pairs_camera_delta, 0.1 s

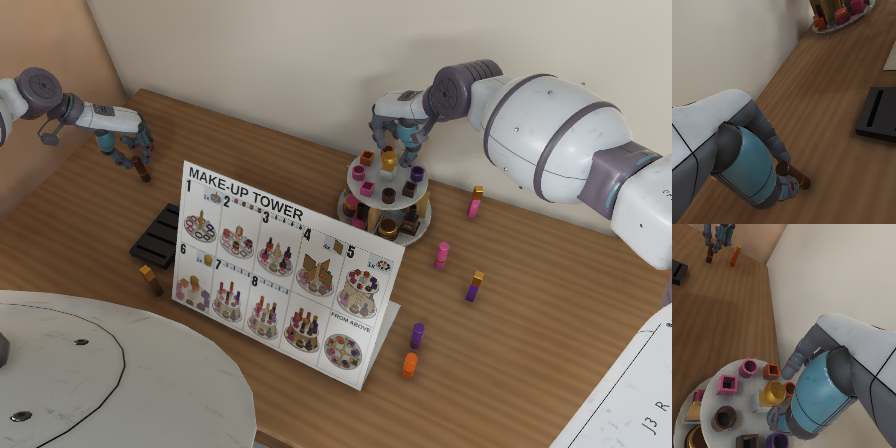R 113 -146 1010, 1 55 84, -65 -63 42, 25, tips 22 27 153, 23 89 155, 9 55 91. L -457 -150 1180, 6 58 81, -90 38 -21, 8, tips 21 -35 153, 24 -73 156, 9 -55 92. Base. Camera 923, -1 -60 -80

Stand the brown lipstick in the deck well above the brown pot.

R: position x=+34 y=+15 z=-29 rotation rx=-0.6 ry=-2.5 rz=-3.2 grip=-10 thumb thumb_x=+0 thumb_y=+6 thumb_z=-1 index index_x=+0 index_y=-5 index_z=-1 middle middle_x=+0 middle_y=+0 middle_z=+0 | L: position x=+4 y=-1 z=-4 rotation rx=+0.0 ry=+0.1 rz=+0.0 grip=-8 thumb thumb_x=+2 thumb_y=-15 thumb_z=-4 index index_x=+3 index_y=+15 index_z=-6 middle middle_x=+0 middle_y=+1 middle_z=-4 | base forward=+0 left=+0 turn_left=+0.0
